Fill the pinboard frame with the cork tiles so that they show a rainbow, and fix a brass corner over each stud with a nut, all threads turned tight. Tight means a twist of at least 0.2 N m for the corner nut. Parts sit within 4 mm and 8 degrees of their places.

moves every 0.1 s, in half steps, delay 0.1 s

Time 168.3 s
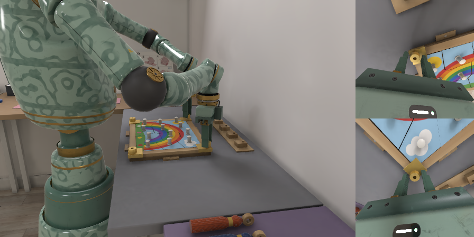C517 R519581449500600500514500599034e478525389 L506581529500600500481500402034e464501582

R500498498500384500500 L500500500502386502500
R500500498502386500500 L500498500500386500500
R500498500502384500500 L500498500500384500500
R498498502502388500500 L498498500500388500500
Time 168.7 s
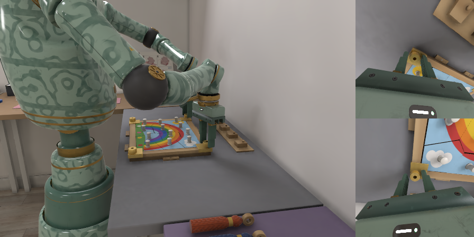C517 R519581449500600500436500577034e479524388 L506581529500600500559500419034e464500582

R500498500500408500500e500500500 L498500500500406502500
R500500498500436500466 L500500500500436500466
R498500500500486500500 L500500500500486500500
R500500500500534500500 L498498500500534500500
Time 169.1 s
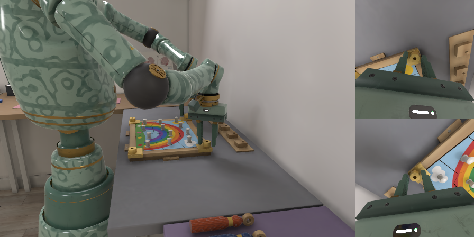C517 R519580449500600500405500530024e480524388 L506581529500600500594500465025e464500582

R500500500500576500500 L498498500500578500500
R500500500500602500500 L498498500500604498500
R500500500498616500500 L498498500500614498500
R500500500498616498500e493508505 L498498500500616500500
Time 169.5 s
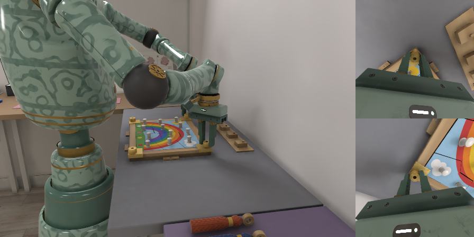C517 R519581449500600500436500577024e479524388 L506581529500600500559500419025e464500582

R500500500498616498500 L498498500498616500500
R500500500498616498500 L498498500498616498500
R500500500498616498500 L498498500498616498500
R500500500498616498500e493508505 L498498500500616500500
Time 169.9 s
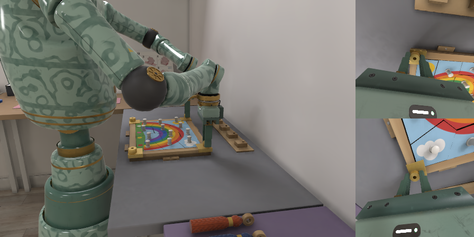C517 R519581449500600501514499599024e478525388 L506581529500600500480500402025e464501582

R500500500498616500500 L498498500500616500500
R500500500498616500500 L498498500500616500500e502494500
R500500500498616500500 L498498500500616498500
R500500500498614500500 L498500502498616498500
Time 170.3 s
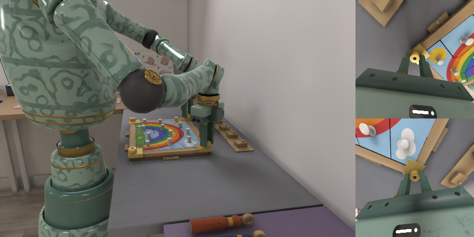C517 R519581449500600501583499556024e477526389 L506582529500600500414500448025e464500582

R498500500498616500500e495510507 L498500502498616498500
R498500500498616500500 L500500502500616498500
R498500500498616500500 L500500502500616498500
R498500500498616500500 L500500502500616498500
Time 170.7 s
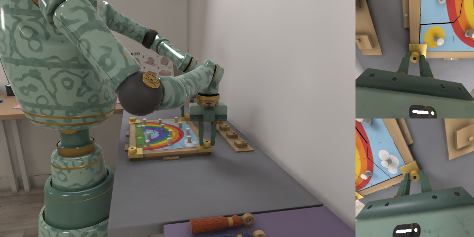C517 R519581449500600501597500477024e476528390 L506582528500600499404500529025e464501582

R498500500498616500500 L500500502500614498500
R498500500498616500500e493510509 L500500502501614496500
R498500500498616500500 L500500500499616496500
R498500500498614500500 L500500500498616498500e502496502
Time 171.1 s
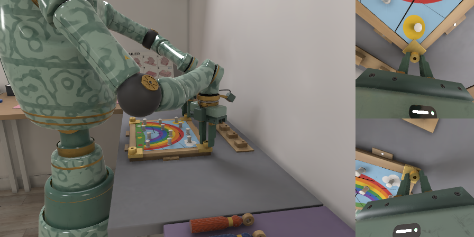C517 R519581449500600500548500412024e475530391 L505582529500600500456499590025e464501582

R498500500498614500500 L500500500498616498500
R498500500498616500500 L500500500498616498500
R498500500498616498500e488510510 L500500500498616498500
R498500500498612500500 L500500500498612500500
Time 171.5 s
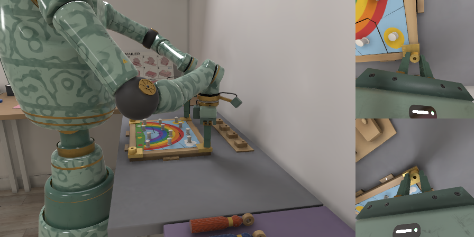C517 R519581449500600500468500405024e473531393 L506582529500600501537500593025e464501582

R498500500498592500500 L500500500498592500500
R498500502498568500500 L500498500498568500500
R498500502498538500500 L500498500498538500500
hold
